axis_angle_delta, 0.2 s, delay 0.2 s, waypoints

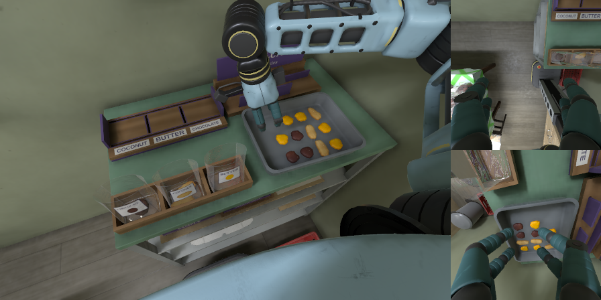R 406 -235 1031, -7 -32 -95, 98 -19 -1, 37, tips 19 -26 131, 19 27 131, -19 26 131, -19 -26 131. L 329 319 1221, 0 0 -100, 0 -100 0, 112, tips 19 66 131, 19 -66 131, -19 -66 131, -19 66 131. Base. Head -20 57. Camera 118 -23 1415, 51 -18 -84, -34 -94 0

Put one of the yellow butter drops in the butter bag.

right position: 1.5 -7.6 -6.9; rotation: -0.59 0.01 -0.81 1.2; gripper: 3.7; thumb: 0.0 0.0 0.0; index: 0.0 0.0 0.0; middle: 0.0 0.1 0.0; ring: 0.0 -0.1 0.0
left position: 0.0 0.0 0.0; rotation: 0.91 -0.38 -0.18 0.1
base: 0.1 0.0 0.1
